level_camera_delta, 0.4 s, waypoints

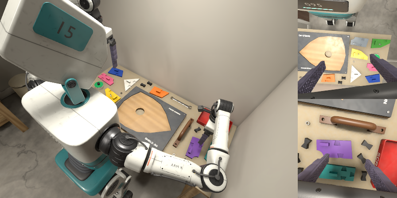R 353 779 408, 0 100 0, 57 0 82, 103. L -201 462 620, 0 100 0, -92 0 39, 128. Base. Camera 882, 4 76 64, 100 -5 0

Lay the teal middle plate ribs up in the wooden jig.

R546526423500500500444 L450593548500452500500 B500500500
